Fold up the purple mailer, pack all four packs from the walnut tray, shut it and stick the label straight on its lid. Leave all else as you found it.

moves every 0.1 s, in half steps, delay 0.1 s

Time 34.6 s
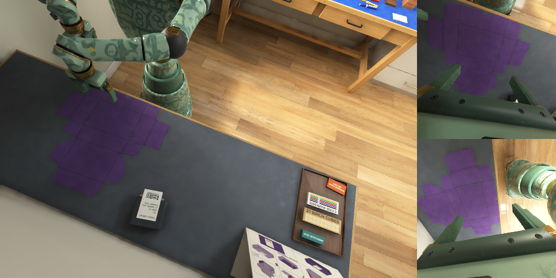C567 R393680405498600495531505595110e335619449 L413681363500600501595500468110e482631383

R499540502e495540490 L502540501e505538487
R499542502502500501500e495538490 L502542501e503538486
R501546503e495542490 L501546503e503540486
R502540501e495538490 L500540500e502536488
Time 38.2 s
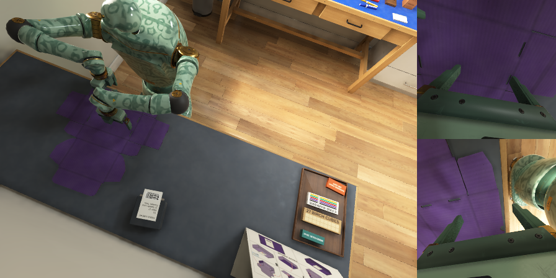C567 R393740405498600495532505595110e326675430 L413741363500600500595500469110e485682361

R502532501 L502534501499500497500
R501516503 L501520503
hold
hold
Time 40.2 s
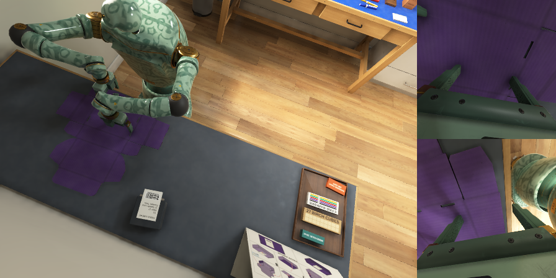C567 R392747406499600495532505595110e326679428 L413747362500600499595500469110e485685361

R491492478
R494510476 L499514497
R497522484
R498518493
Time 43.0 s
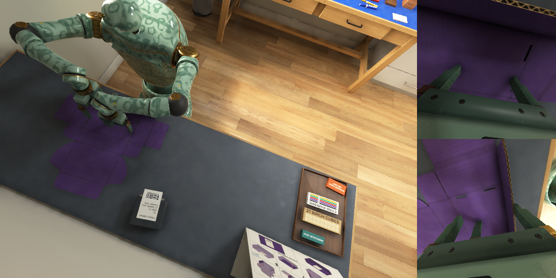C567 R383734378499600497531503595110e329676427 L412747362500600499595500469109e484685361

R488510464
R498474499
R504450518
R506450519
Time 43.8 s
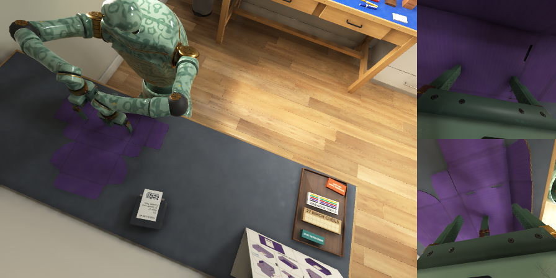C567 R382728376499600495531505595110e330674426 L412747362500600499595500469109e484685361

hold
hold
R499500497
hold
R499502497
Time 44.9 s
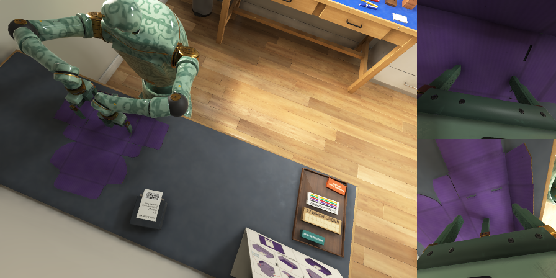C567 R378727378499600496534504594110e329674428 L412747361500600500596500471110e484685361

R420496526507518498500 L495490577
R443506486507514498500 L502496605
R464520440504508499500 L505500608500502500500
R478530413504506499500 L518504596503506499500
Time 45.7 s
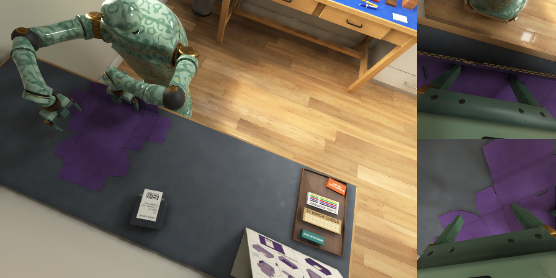C567 R358734360502600504548496588110e328681426 L417746394500600499594500465110e481677363

R481530412500504500500 L498494442468504512500
R482528419500504500500 L490494422463500514500
R485526429500504500500 L488494432463500514500
R489528447500504500500 L493494459458500515500
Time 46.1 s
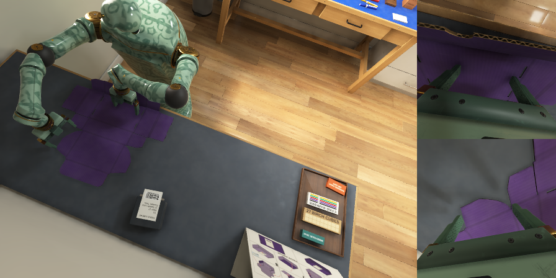C567 R354739343503600505551494586110e341688413 L417745384492597478593500463110e484674364

R495532473 L498496499451500518500e464470517
R500532494 L501504526453500519500
R500534500 L501518526466498511500
R502528501 L502522513482498504500
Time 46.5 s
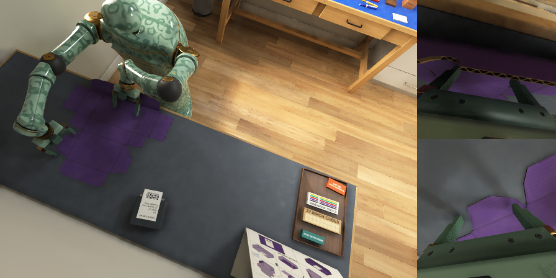C567 R352745339503600505552494585110e351694408 L417745383481585451593499463110e478669367

L502520507
L502520505
hold
hold
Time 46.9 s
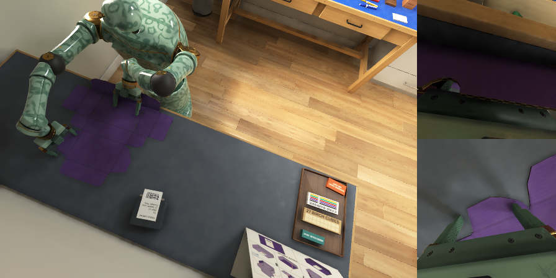C567 R352747339502600504552496585110e350695408 L416745385478579443593500464109e472666370

R514508497503492497500
R523504496503486497500
R527502508
R520502522
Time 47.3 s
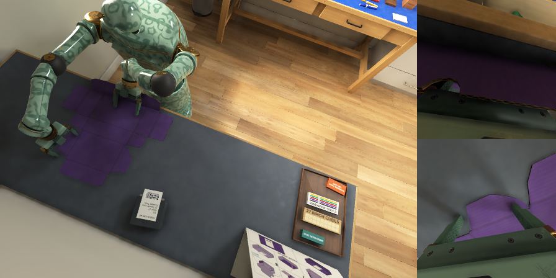C567 R354747338501600504549496587110e351695408 L416745385478579443593500464109e472666370

R511498521
R504492512503498497500
R506480506
R506470506
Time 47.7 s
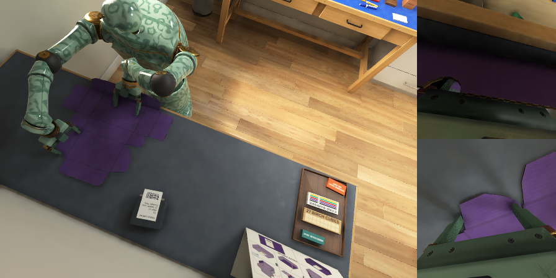C567 R356746341502600504547495588110e346694410 L417745385478579443593500464109e472666371

R507460511e501468504
R509452516e495468509
R511442521e491464512
R515440524
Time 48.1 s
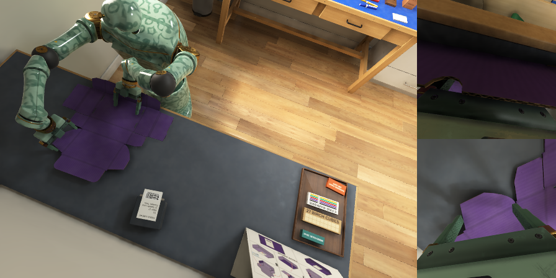C567 R356737343502600504548496588110e346689411 L417745386478580444593500464109e472666371

R516442533 L500520494502498494500
R516454533
R507500505
R496550469
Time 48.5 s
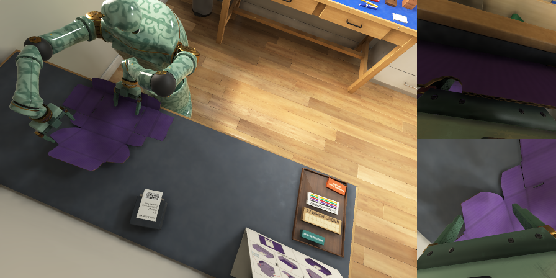C567 R358726347502600503548497588110e342681415 L417745386478580444593500463109e472666370

R492572450
R490568452
R490564469
R497560486
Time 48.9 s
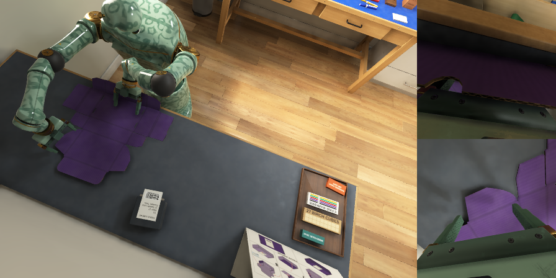C567 R356739339503600505547494588110e351690408 L417745386478580444593500463109e472666371

R502534505500502500500
R510504520498506499500
R508478524497508497500
R508460520498506495500e467468520
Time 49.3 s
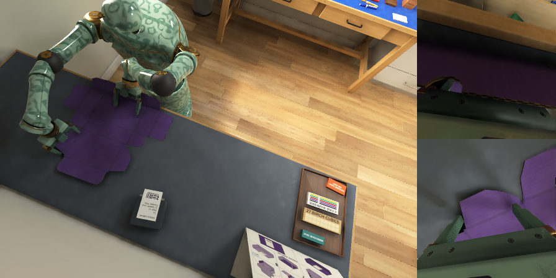C567 R357744341503600504549495587110e348693409 L417745386478580444593500463109e472666370

R510440519497504490500e473460522 L502518494
R512426526496502488500e467458526
R513418534497500486500e464454534
R514414543497498486492e460456539
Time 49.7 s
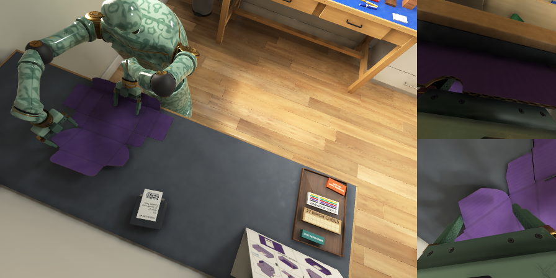C567 R358733344508600500552496585110e341686414 L417745386478580444593500463109e472666370

R513416552495496485500e457458542
R513420558495490483483
R510424565495486483500
R513432571497482484482
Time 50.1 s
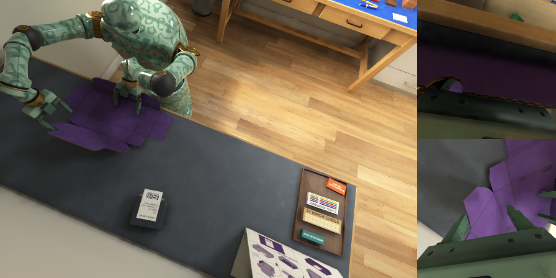C567 R361714356519598494547496588087e332677424 L417745386478580444593500463109e472666370

R513442575495480485500
R514460573495480485484
R513510545491482488500
R512558509488488491487
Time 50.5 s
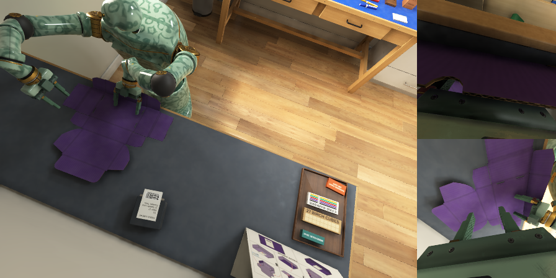C567 R364704370530595493535496594054e322674435 L417745386478580444593500463109e472666370

R505584487
R497578484
R498548489500498500500
hold
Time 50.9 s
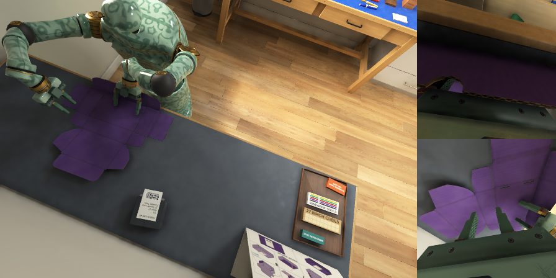C567 R365719369533594490531499595041e317685437 L417745386478580444593500463109e472666370

R499502497
hold
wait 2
R485518454509510512525
R471536409515518523540
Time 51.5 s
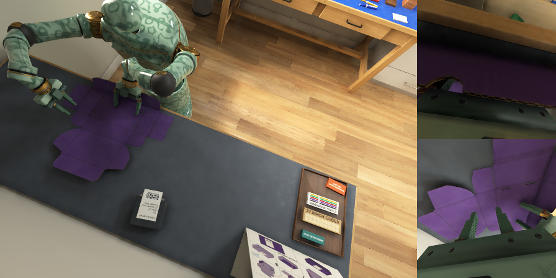C567 R365720368532594490531500595041e317686436 L417745386478580444593500463109e472666370

R469546387520520528540
R467546392517520530537
R472542413514516526500
R478540432510514520500
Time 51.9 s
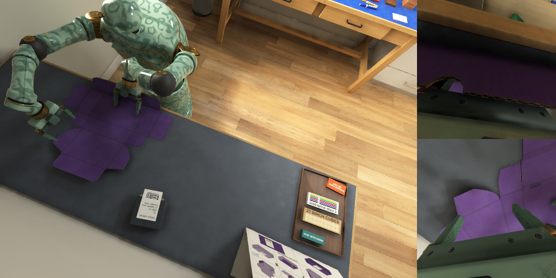C567 R358728347513599500544494590110e335685419 L417745386478580444593500463109e472666371

R482540444507512517500
R490554469505508510500
R500568494501506504500
R503550514
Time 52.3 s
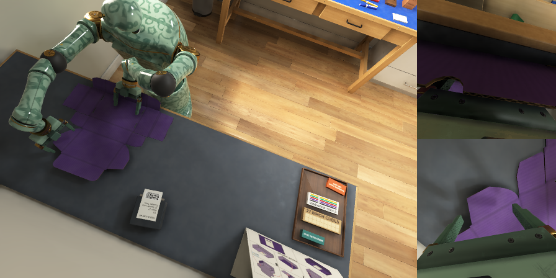C567 R355738339504600506551493586110e354690407 L417745386478580444593500463109e471666371

R509514527
R512476532498502495500
R512454532495504490500
R514442539493504485500
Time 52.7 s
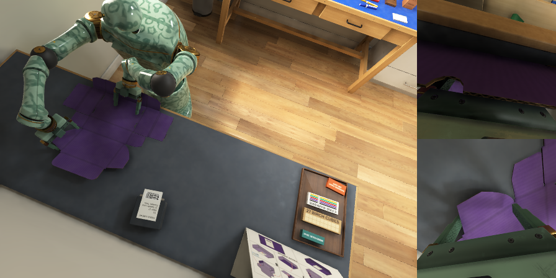C567 R357739344505600503552495585110e343691412 L417745386478580444593500463109e472666371

R518436551493500483491 L501518492
R519432560494494481500
R517436564494488481477
R511434564494482481500
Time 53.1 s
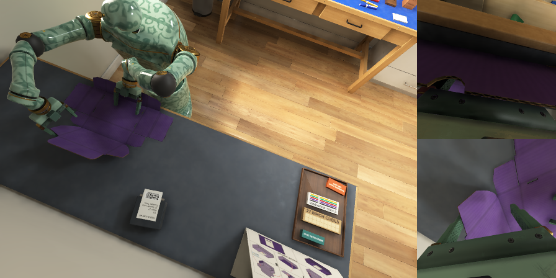C567 R360725354516599495551496586088e331685422 L417745386478580444593500463109e472666370

R510436565494478481474
R517450566492476482500
R522470561486476484485
R517512534489484490500
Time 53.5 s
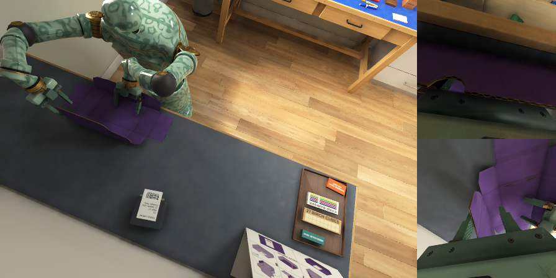C567 R363713368529595491537498593042e320682433 L417745386478580444593500463109e472666370

R506550502
R500552489
R498526493
hold
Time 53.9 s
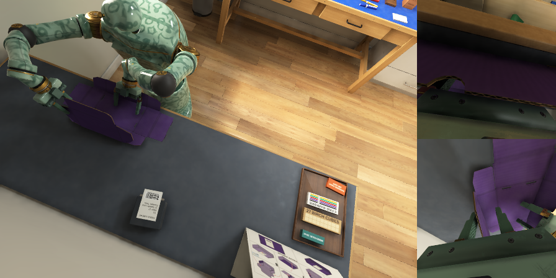C567 R365720369533594489533500595040e316688437 L417745386478580444593500463109e472666370

hold
hold
R491500484488502504472
R484498473476502508460
R485498476481502506500
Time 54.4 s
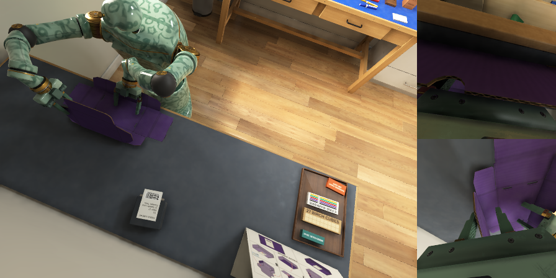C567 R364720368531594486533503594039e316689437 L417745386478580444593500463109e472666370

R494494487
R503468510510500497500
R509440527519500494500
R517438553519500494500
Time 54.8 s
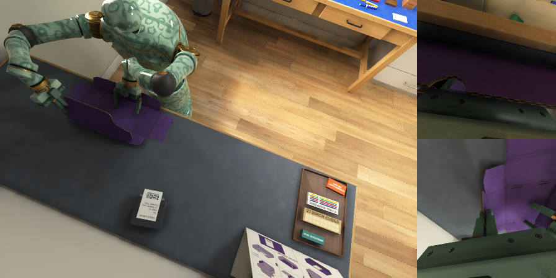C567 R363719366529593478534512593003e316688438 L417745386478580444593500463109e472666370

R525454573510498497500
R528478582499498502500
R528500587492498504500
R526520586485498505500
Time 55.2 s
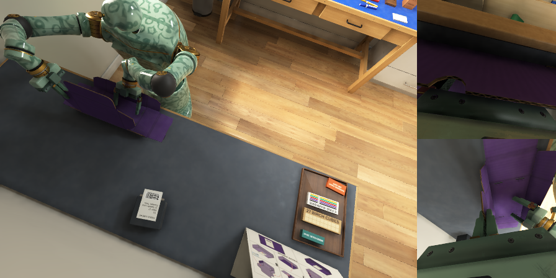C567 R367707378530594482535507594003e314681444 L417745386478580444593500462110e472666370

R526536582482498508500e467514562
R521552576480498508500e472518560
R516554561483498507500
R498522512503498499500
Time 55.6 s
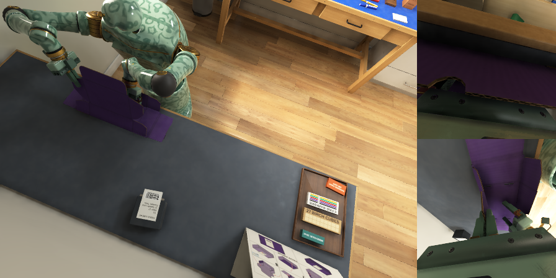C567 R374711395524591466534525591003e308683456 L417745386478580444593500462110e472667370

R480486461526498492500
R470470430536498488500
R469472421529502489500
R472482420522502493500
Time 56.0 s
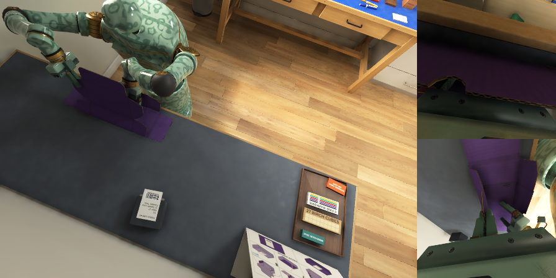C567 R372709391528593477533513594003e309682452 L416745386478580444593500462110e472666370

R468496423517502495538
R452514438511500498500
R432534458507502498500
R418550485
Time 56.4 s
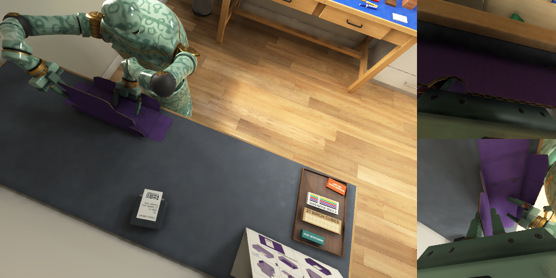C567 R365707377533594490533499594035e315680442 L416745386478580444593500462110e472666370

R415564499501502498480
R426580488496500492500
R439594467491500484465
R450600456488500481500
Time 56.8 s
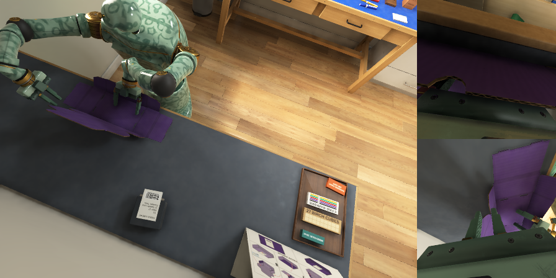C567 R349720376536593491534497594021e310690446 L416745386478580444593500462110e472667370

R454594456488502481500
R472560471491502488500
R490524488
R499502496498500499500
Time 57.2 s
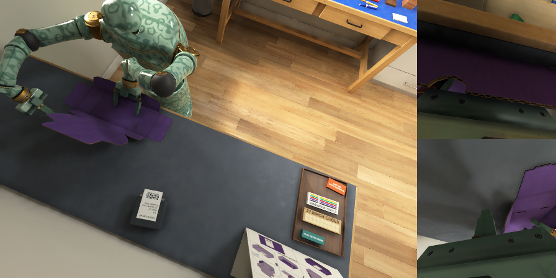C567 R340738369547587484534499594000e308704447 L416745386478580444593500462110e472666370

hold
hold
R533508501500502500500e499498504
R565514509500504500500e498500506
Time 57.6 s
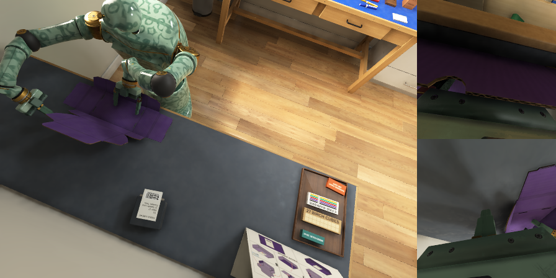C567 R340738368547587483534500594000e308704447 L416745386478580444593500462110e472666370

R570510530
R558502551
R554492562498500499500
R556486563496500501500
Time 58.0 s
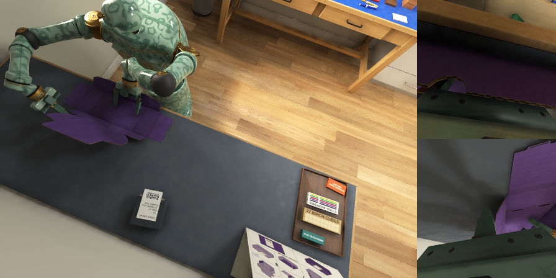C567 R352740374546587482535500594000e307704451 L416745386478580444593500462110e472666370

R566482552490500503500
R575482534486500503500
R581490510481498506500
R579500493478498507500
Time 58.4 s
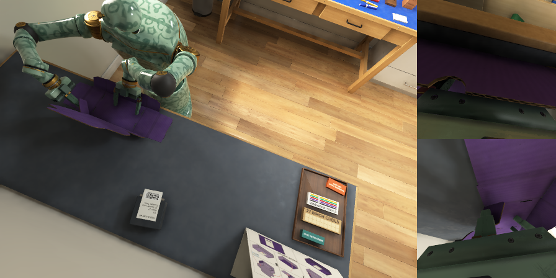C567 R366736384544586476536508593000e305703457 L416745386478580444593500462110e472667370

R565512474476500508500
R547520464474500508500
R531524460476500506500
R513520469483500505500e508512484
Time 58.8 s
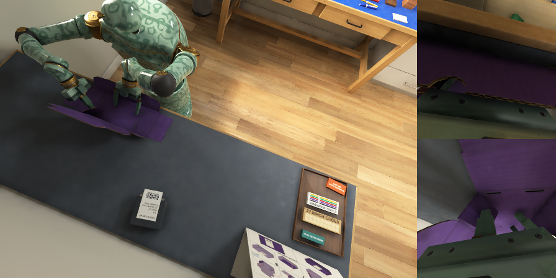C567 R379738380538584461535526590000e307705450 L416745386478580444593500462110e472666370

R480496508507500498500
R446468550531500490500
R422460576547500483500
R413470588549500482500
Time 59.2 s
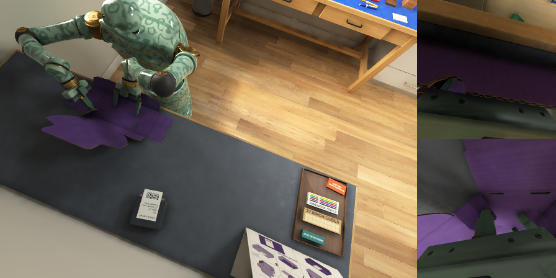C567 R377737381539585463535523591000e306703452 L416745386478580444593500462110e472666370

R431492607542498485500
R459512625531498490500
R481524636527498491500
R495528637529500491500
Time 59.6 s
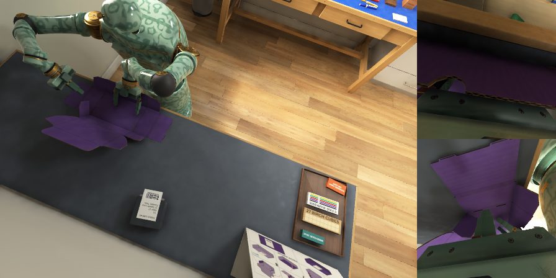C567 R364735403549586487536493593000e302701471 L416745386478580444593500462110e472666370

R515532635536498490500
R536530624539498486500
R556518567529498489500
R562506499e496498441
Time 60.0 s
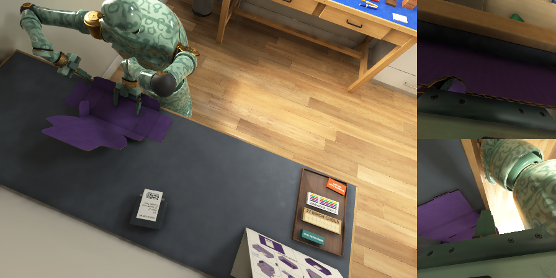C567 R366740428555584503535474590000e302703489 L416745386478580444593500462110e472667370

R532496441493498502500
R496490411474500508500
R496488399466500511500
R522488399468500512500
